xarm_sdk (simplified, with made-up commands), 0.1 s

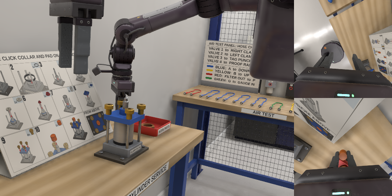R 609 -235 60, 1 0 -100, 72 -69 1, 24. L 379 276 292, 0 0 -100, 88 -48 0, 62. Base. Camera 26 678 358, 45 -87 -21, -88 -48 8
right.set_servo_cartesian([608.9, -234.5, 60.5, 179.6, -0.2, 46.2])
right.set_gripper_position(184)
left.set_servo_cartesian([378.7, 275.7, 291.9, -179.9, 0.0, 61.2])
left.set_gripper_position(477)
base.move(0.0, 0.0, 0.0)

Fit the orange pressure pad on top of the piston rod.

right.set_servo_cartesian([588.3, -209.1, 102.8, 179.9, -0.1, 46.2])
right.set_gripper_position(0)
left.set_servo_cartesian([378.1, 275.7, 292.1, -180.0, 0.0, 61.2])
